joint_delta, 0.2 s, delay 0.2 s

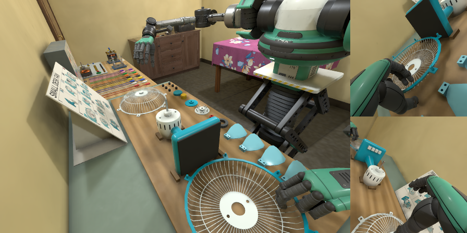R joints 88 83 -82 89 143 -53 -66, 529 -355 1036, 25 33 -91, 55 72 42, 96, tips 15 -12 123, 21 106 124, 4 106 125, -13 107 122, -28 104 102. L joints -9 43 14 112 74 -48 -33, 481 320 858, 31 -19 -93, -81 46 -36, 32, tips 15 -23 125, 23 -70 126, 6 -70 125, -10 -40 66, -21 -39 59. Torso joints 257. Base. Camera 773 372 1246, -36 -74 -57, -87 48 -9

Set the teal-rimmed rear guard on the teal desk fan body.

Rt500500500i500500500m500500500r500500500l500500500 L500499499499500501498486t500493500i500510500m500507500r500500500l500500500 B500500500
